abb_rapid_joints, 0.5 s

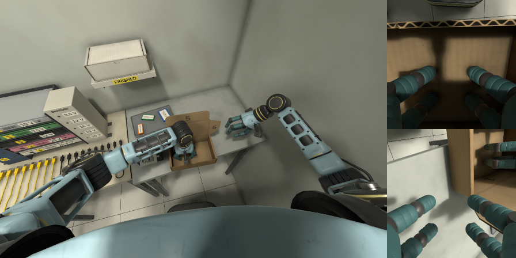R joints 10 44 -13 98 79 -84 -72, 442 -231 925, 5 60 -80, 3 80 60, 34, tips 19 -25 131, 19 25 131, -19 25 131, -19 -25 131. L joints 42 13 -77 85 44 -85 -20, 391 2 818, 0 0 -100, -4 100 0, 34, tips 19 25 131, 19 -25 131, -19 -25 131, -19 25 131. Torso joints 793. Base. Head -7 57. Camera 118 -10 1480, 54 -6 -84, -12 -99 0
T_ROB_R: MoveAbsJ [9.9,43.5,-12.9,98.1,79.2,-83.9,-72.1], vmax, fine, tool0;
T_ROB_R: g_MoveTo 33.5;
T_ROB_R: Set_thumb [18.7,-24.6,130.7];
T_ROB_R: Set_index [18.6,25.1,131.0];
T_ROB_R: Set_middle [-18.6,24.6,130.8];
T_ROB_R: Set_ring [-18.6,-24.7,130.7];
T_ROB_L: MoveAbsJ [42.0,13.5,-76.7,84.6,43.7,-85.3,-20.3], vmax, fine, tool0;
T_ROB_L: g_MoveTo 33.6;
T_ROB_L: Set_thumb [18.6,25.1,131.3];
T_ROB_L: Set_index [18.6,-24.7,130.9];
T_ROB_L: Set_middle [-18.6,-24.8,131.2];
T_ROB_L: Set_ring [-18.6,24.6,131.3];
Set_torso [793.1];
Set_base [0.0,0.0,0.0];
Set_head [-6.7,57.4];

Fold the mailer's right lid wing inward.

T_ROB_R: MoveAbsJ [29.0,31.6,-20.5,74.0,79.7,-86.7,-80.8], vmax, fine, tool0;
T_ROB_R: g_MoveTo 33.7;
T_ROB_R: Set_thumb [18.7,-23.9,130.0];
T_ROB_R: Set_index [18.6,24.7,131.0];
T_ROB_R: Set_middle [-18.6,24.3,130.2];
T_ROB_R: Set_ring [-18.6,-24.4,130.8];
T_ROB_L: MoveAbsJ [41.1,13.5,-77.2,83.4,43.3,-83.6,-20.6], vmax, fine, tool0;
T_ROB_L: g_MoveTo 36.4;
T_ROB_L: Set_thumb [19.4,24.5,131.9];
T_ROB_L: Set_index [18.6,-27.8,131.5];
T_ROB_L: Set_middle [-18.6,-25.9,131.9];
T_ROB_L: Set_ring [-18.6,28.4,132.2];
Set_torso [792.1];
Set_base [0.0,-0.1,0.0];
